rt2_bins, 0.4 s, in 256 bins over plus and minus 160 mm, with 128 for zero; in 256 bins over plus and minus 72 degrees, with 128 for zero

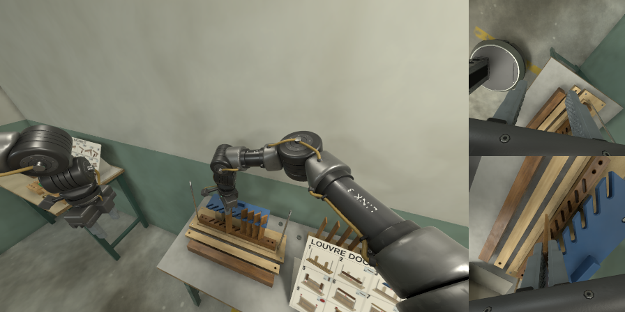R 570 -24 253, 0 0 -100, 95 31 0, 6. L 460 351 384, 0 0 -100, 100 -9 0, 52. Base. Camera 139 -8 837, 82 -9 -56, -11 -99 0

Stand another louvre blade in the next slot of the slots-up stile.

0 134 110 128 128 128 128 255 128 128 128 128 128 128 135 128 128 128
